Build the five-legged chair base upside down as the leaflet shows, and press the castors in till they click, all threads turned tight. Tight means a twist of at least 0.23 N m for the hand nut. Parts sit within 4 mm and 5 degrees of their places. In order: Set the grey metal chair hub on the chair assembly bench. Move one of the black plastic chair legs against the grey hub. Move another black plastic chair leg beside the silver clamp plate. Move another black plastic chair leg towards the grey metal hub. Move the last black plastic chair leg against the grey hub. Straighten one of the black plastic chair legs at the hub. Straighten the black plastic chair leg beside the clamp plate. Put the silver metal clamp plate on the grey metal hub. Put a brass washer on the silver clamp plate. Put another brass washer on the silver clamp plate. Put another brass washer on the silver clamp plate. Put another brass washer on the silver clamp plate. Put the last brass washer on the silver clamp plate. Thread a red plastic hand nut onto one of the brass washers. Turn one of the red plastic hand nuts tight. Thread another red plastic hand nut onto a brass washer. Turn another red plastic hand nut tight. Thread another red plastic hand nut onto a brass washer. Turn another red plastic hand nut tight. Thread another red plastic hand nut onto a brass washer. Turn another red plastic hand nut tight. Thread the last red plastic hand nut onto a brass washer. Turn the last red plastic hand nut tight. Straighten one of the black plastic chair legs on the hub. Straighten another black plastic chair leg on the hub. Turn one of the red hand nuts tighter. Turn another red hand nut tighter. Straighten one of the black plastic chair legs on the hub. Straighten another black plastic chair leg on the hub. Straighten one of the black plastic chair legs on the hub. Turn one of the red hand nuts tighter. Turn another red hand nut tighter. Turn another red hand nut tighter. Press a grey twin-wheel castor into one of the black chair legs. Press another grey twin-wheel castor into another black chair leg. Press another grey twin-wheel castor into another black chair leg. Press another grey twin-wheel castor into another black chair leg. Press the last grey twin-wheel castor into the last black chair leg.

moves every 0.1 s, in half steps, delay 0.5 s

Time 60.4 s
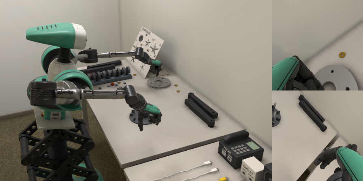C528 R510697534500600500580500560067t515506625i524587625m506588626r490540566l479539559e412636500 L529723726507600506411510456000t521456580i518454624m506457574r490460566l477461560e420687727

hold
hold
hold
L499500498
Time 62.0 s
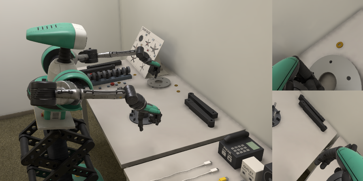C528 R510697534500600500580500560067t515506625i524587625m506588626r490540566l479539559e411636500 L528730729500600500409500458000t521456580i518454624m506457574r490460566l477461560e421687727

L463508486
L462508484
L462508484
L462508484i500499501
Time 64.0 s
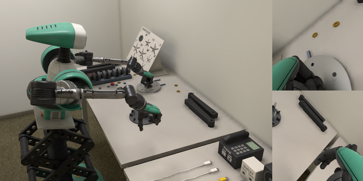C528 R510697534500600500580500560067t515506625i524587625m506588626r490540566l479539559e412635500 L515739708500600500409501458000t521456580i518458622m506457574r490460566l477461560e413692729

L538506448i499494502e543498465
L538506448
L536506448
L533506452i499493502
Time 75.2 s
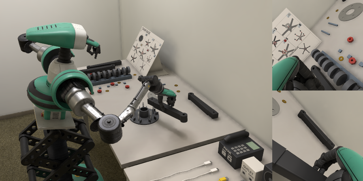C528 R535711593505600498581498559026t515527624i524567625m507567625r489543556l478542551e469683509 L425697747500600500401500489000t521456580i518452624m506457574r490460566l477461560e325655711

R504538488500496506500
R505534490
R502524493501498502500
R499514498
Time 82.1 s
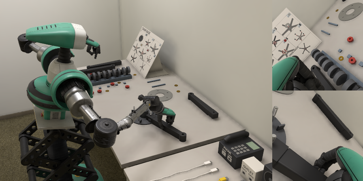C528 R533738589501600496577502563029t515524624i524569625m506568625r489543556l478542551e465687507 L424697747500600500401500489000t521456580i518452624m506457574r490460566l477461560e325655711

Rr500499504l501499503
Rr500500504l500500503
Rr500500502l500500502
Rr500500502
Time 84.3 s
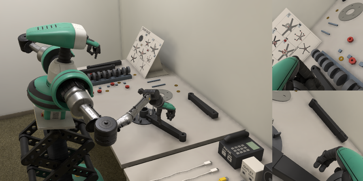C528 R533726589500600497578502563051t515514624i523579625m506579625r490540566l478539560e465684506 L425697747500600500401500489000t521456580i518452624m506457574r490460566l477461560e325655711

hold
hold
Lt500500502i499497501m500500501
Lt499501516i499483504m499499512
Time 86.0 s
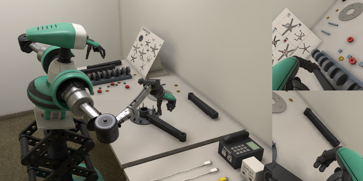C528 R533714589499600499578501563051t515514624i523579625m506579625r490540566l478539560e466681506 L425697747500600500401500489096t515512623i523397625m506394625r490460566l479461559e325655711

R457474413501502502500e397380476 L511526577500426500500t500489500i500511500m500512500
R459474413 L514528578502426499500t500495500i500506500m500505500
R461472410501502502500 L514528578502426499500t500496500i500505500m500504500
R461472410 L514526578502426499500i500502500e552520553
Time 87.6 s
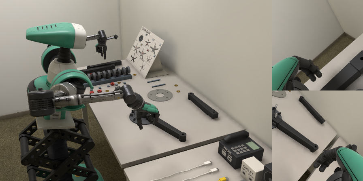C528 R508697534500600501580500560051t515514624i523579625m506579625r490540566l478539560e409644497 L434717802500600499531499405050t515485624i524421625m506420625r490460566l478461560e364669738

hold
hold
L496520501t500496500i500504500m500504500
L493542505t500490499i499505500r500500499l500500499
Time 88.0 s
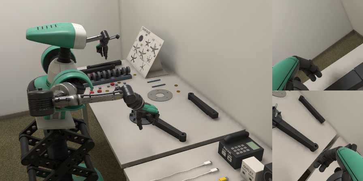C528 R507697534500600501581500559051t515514624i523579625m506579625r490540566l478539560e409644497 L435717805500600500540500408050t515485624i524421625m506420625r490460566l478461560e370674739

L492558507t500497500i500502500m500501500r500499500l501500500
R500498500 L493558509t500495500i500503500m500502500r500500499
L496550506t500503500i500499500m500501500r500500501
L498540501i500499500
L500532500t500503500i500499500
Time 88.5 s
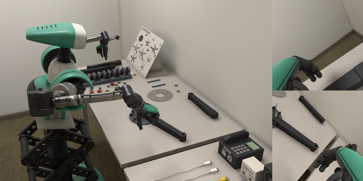C528 R507697534500600501581500559051t515514624i523579625m506579625r490540566l478539560e409644497 L434719805500600500540500408048t515485624i524422625m506421625r490460566l478461560e370674739

L500528500
L500516500
hold
hold
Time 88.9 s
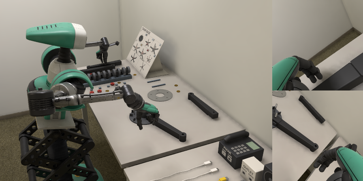C528 R507697534500600500580500559051t515514624i523579625m506579625r490540566l478539560e409644497 L433732807500600500540500408040t515480624i524425625m506425625r490460566l479461559e370676739

hold
hold
Lt500494500i500506500m500505500
Lt500489500i500512500m500511500
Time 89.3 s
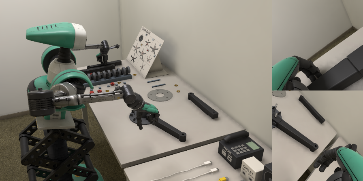C528 R507697534500600501581500559051t515514624i523579625m506579625r490540566l478539560e409644497 L433736806500600500540500408042t515482624i524425625m506425625r490460566l479461560e370678739

Lt500495500i500505500m500505500
Lt501493498i499502499m500501499r500500499l500500499
Lt502481494i498507497m500505497r500500497l500500498
Lt503470489i498514495m499512495l500500497
Li499515495m499513495r500500497
Lt503471490i499518495m500515495r500500497l501499497
Lr500500497
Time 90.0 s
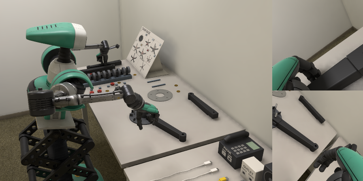C528 R507697534500600501581500559051t515514624i523579625m506579625r490540566l478539560e409644497 L433736806500600500540500408029t515476625i524432626m506432625r490460566l479461560e370678739

Lt503471489i498517495r500500497l501499498
Lt502470489r500500497l500500498
hold
Lr500499497l500500498
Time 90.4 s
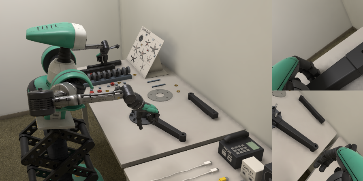C528 R507697534500600500581500559051t515514624i523579625m506579625r490540566l478539560e409644497 L433737807500600500540500408026t515473623i524431625m506432624r490460563l479461557e370678739

hold
hold
Lr499499499l500499499
L499494498
L500484500
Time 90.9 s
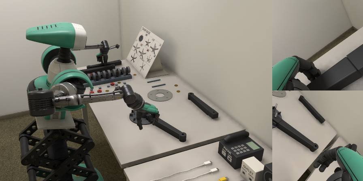C528 R507697534500600500581500559051t515514624i523579625m506579625r490540566l478539560e409644497 L433737807500600500540500408026t515473624i524432625m507432624r490460559l479460553e370678739

L500466500t503470488r500498499l500499500
L500448500
L499434498
L498426501
L500430500
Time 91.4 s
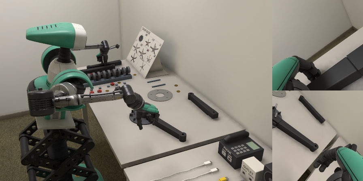C528 R507697534500600500581500559051t515514624i523579625m506579625r490540566l478539560e409644497 L433736806500600500540500408026t515473624i524432625m507432624r490458556l478459551e370678739

L500444500
L499464498
hold
L500494500t505470489
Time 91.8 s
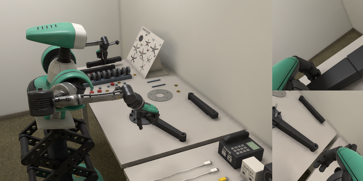C528 R507697534500600500581500559051t515514624i523579625m506579625r490540566l478539560e409644497 L433727806500600500540500408026t515473624i524432625m507432625r490457556l478458551e369676739

hold
hold
L505472490500502500500
L512450474498508501500
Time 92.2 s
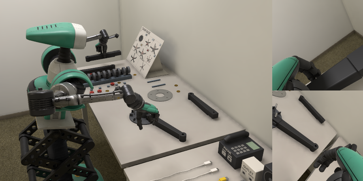C528 R507697534500600500581500559051t515514624i523579625m506579625r490540566l478539560e409644497 L433716806500600500540500408026t515473624i524432625m507432625r490457556l478458551e369674739

L527448447500520500500
L541464421500530500500
L548480406500536500500
L551492402498538501500
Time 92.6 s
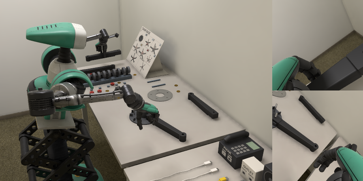C528 R507697534500600500581500559051t515514624i523579625m506579625r490540566l478539560e409644497 L433715807500600500540500408026t516473624i524432625m507432625r490457556l478458551e370674739

L553498400498540501500
L554500397498540501500
L554498397498540501500
L554498397498540501500
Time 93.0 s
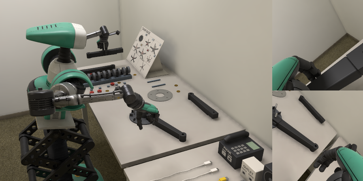C528 R507697534500600500581500559051t515514624i523579625m506579625r490540566l478539560e409644497 L438707796500600500527500404026t516473624i524432625m507432625r490457556l478458551e367671739

L554498399500540500500
L554498399500538500500e525518506
L554498397498538501500e536520506
L552496398498540501500
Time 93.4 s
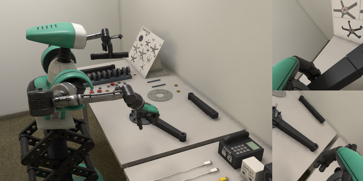C528 R507697534500600500581500559051t515514624i523579625m506579625r490540566l478539560e409644497 L449706775499600500499500400026t516473624i524432625m507432625r490457556l478458551e365670738

L552498398500540500500
L552498398500540500500
L552498398500538500500
L553498400500538500500
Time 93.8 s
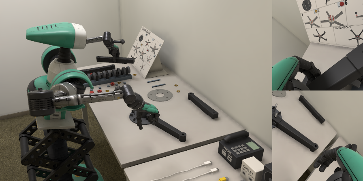C528 R507697534500600500581500559051t515514624i523579625m506579625r490540566l478539560e409644497 L460706754498600501471501404026t516473624i524432625m507432625r490457556l478458551e369673739

L554498397500540500500
L552498398500540500500e574522486
L552498398500538500500e574518481
L552498398500538500500e575518477
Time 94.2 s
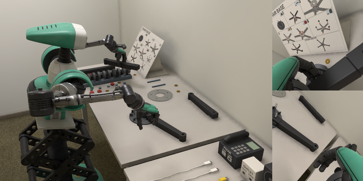C528 R507697534500600500581500559051t515514624i523579625m506579625r490540566l478539560e409644497 L471706732498600502445500417026t516473624i524432625m507432625r490457556l478458551e380679740

L552498398500540500500e574516471
L550500398500540500500e574514469
L550498398500538500500e572510465
L550500398500538500500e568508460
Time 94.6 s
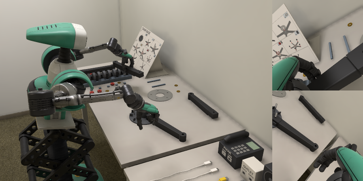C528 R508697534500600500581500559051t515514624i523579625m506579625r490540566l478539560e409644497 L482706711498600503424500436026t516473624i524432625m507432625r490457556l478458551e395686737

L548506404499536498500e559506459
L543518414499534498500
L529532440499524498500
L516536469499512498500t502470489i498515496m498514494
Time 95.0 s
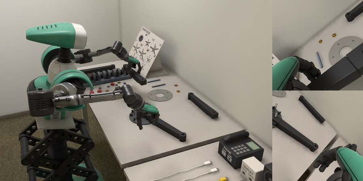C528 R508697534500600500581500559051t515514624i523579625m506579625r490540566l478539560e409644497 L493706690498600504408500460026t516473624i524432625m507432625r490457556l478458551e412689731

L505526490500504500500
L501508497
hold
L497498499499500498500
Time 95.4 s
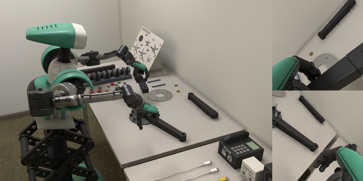C528 R507697534500600500581500559051t515514624i523579625m506579625r490540566l478539560e409644497 L503708669499600504401500485026t516473624i524432625m507432625r490457556l478458551e425691723

hold
hold
L497504503
L495512504
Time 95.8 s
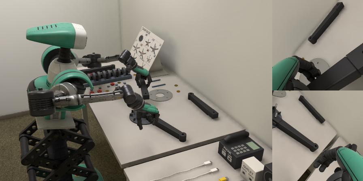C528 R508697534500600500580500559051t515514624i523579625m506579625r490540566l478539560e409644497 L505713665499600505400500491026t515473624i524432625m506432625r490457556l478458551e426693721

L493516505
L491516505501500502500
L491516505
L492514503
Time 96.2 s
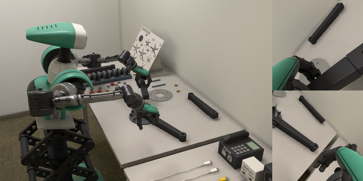C528 R508697534500600500581500559051t515514624i523579625m506579625r490540566l478539560e409644497 L505714665500600504400501491026t515473624i524432625m506432625r490457556l478458551e426693721

L494508502
hold
hold
hold
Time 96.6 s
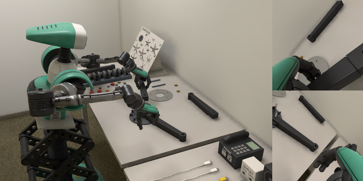C528 R508697534500600501581500559051t515514624i523579625m506579625r490540566l478539560e409644497 L503717666500600504400500491026t515473624i524432625m506432625r490457556l478458551e424695722

L499504498498504501500
L499510496498508501500
L497514499
L498512501
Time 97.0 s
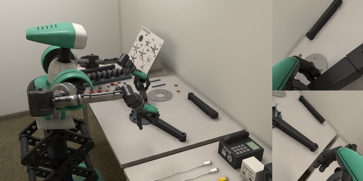C528 R508697534500600501581500559051t515514624i523579625m506579625r490540566l478539560e409644497 L502719667499600505400500491026t515473624i524432625m506432625r490457556l478458551e423696722

L500514500500502500500
L499516498
L497512499
hold
L500498500
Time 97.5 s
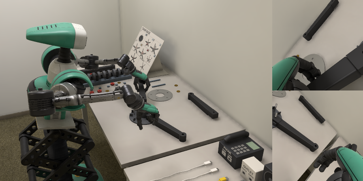C528 R508697534500600501581500559051t515514624i523579625m506579625r490540566l478539560e409644497 L502721666499600504400499495026t515473624i524432625m506432625r490457556l478458551e421697723

Lt502470489i498516495m500514494
L500498500
L499506498
L497516499502498499500
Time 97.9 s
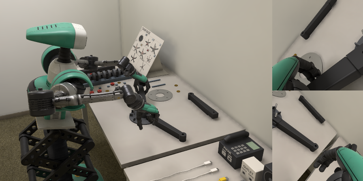C528 R508697534500600501581500559051t515514624i523579625m506579625r490540566l478539560e409644497 L502725666499600504400499496026t515473624i524432625m506432625r490457556l478458551e420698723

L497522499504498500500
L497520499
L496516500
L494510500502500499500
L500504500502502499500
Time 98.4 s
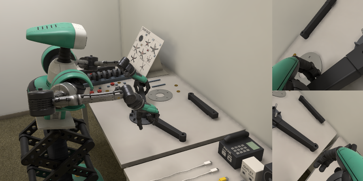C528 R508697534500600501581500559051t515514624i523579625m506579625r490540566l478539560e409644497 L502726666499600504400499495026t515473624i524432625m506432625r490457556l478458551e420698723

L506502500502506499500
L506500500500504500500
L502500499500498500500
L496502500500496500500
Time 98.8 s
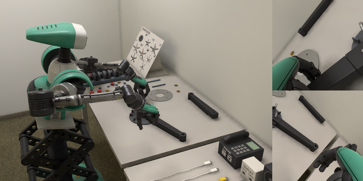C528 R508697534500600501581500559051t515514624i523579625m506579625r490540566l478539560e409644497 L502730666499600506400499494026t515473624i524432625m506432625r490457556l478458551e420700722

L491504499500496500500e499498503
L494512500498498501500e494500507
L499518503496502500500e489504506
L501520502494502500500
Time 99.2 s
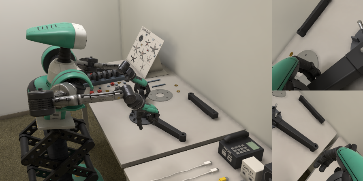C528 R508697534500600501581500559051t515514624i523579625m506579625r490540566l478539560e409644497 L502731666499600506400499497026t515473624i524432625m506432625r490457556l478458551e420700722

L499514503
L499516503498500501500
hold
hold
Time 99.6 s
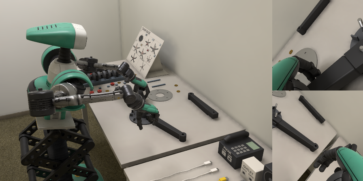C528 R508697534500600501581500559051t515514624i523579625m506579625r490540566l478539560e409644497 L502733666499600505400499494026t515473624i524432625m506432625r490457556l478458551e419700722

hold
L498510501
L498502501
L499496503
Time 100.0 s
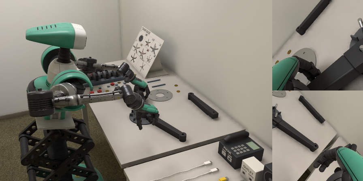C528 R507696534500600501581500559051t515514624i523579625m506579625r490540566l478539560e409644497 L502734666500600502400500495026t515473624i524432625m506432625r490457556l478458551e418701723

L499492503
L498492501
hold
hold
hold
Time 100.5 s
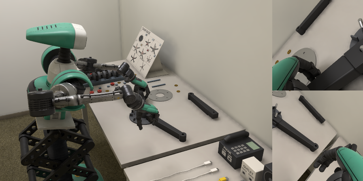C528 R507697534500600501580500559051t515514624i523579625m506579625r490540566l478539560e409644497 L502734666499600502400499495026t515473624i524432625m506432625r490457556l478458551e418701723

L502500499506502500500
L502502499513504501500
L497504499
L493506498506502500500
L500508500503504501500
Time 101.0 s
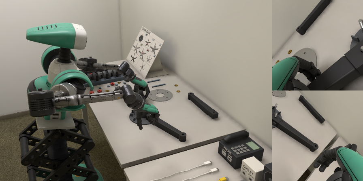C528 R507697534500600501581500559051t515514624i523579625m506579625r490540566l478539560e409644497 L502733666499600502400499494026t515473624i524432625m506432625r490457556l478458551e418701723

L511506502500508500500
L511506502500506500500
L503506501502498499500
L492508501500492500500
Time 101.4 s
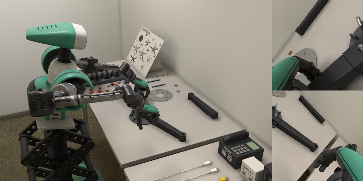C528 R508697534500600501581500559051t515514624i523579625m506579625r490540566l478539560e409644497 L502733666498600508400499496026t515473624i524432625m506432625r490457556l478458551e420700722

L485512501500492500500
L491520503498498501500
L500530504496502501500
L500534504495504504500
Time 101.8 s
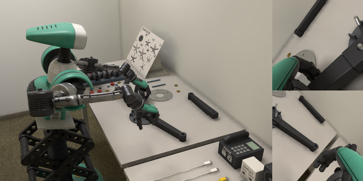C528 R507697534500600501581500559051t515514624i523579625m506579625r490540566l478539560e409644497 L503734666499600508400499499026t515473624i524432625m506432625r490457556l478458551e420700722

L500538504497502503500t504469488m500513495
L497540503
L497538503500500504500
L497538503
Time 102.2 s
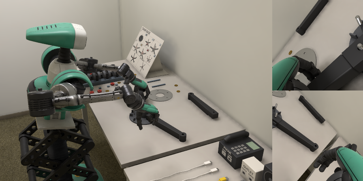C528 R507697534500600501581500559051t515514624i523579625m506579625r490540566l478539560e409644497 L502734666500600507400500495026t515473624i524432625m506432625r490457556l478458551e419701722

hold
hold
L497530503
L497524503
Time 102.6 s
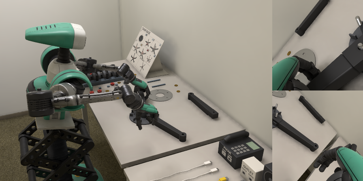C528 R507696534500600501580500559051t515514624i523579625m506579625r490540566l478539560e409644497 L502735666501600505400501497025t515473624i524432625m506433624r490457556l478458551e418702722

L499516503
L499512503
L499512503
L496512501
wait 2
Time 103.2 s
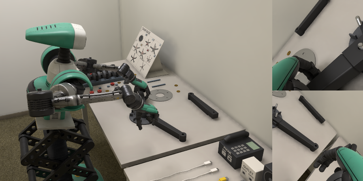C528 R507697534500600501581500559051t515514624i523579625m506579625r490540566l478539560e409644497 L502735666500600505400500497026t515473623i524432625m507433624r490457556l478458551e418702722

L498512501507500502500
L497512499511500502500
L497510499514498503500e514494493
L497510499514498503500e514492493
